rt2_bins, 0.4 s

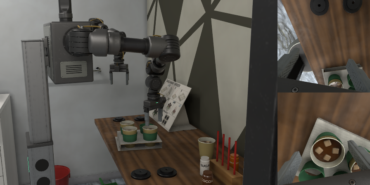R 463 -101 140, 0 0 -100, -91 -41 0, 92. L 415 331 286, 0 0 -100, 81 -59 0, 93. Base. Camera -184 -1546 614, 36 91 -20, 93 -37 -1

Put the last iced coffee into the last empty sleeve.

0 166 64 132 128 128 128 23 128 128 128 128 128 128 39 128 128 128
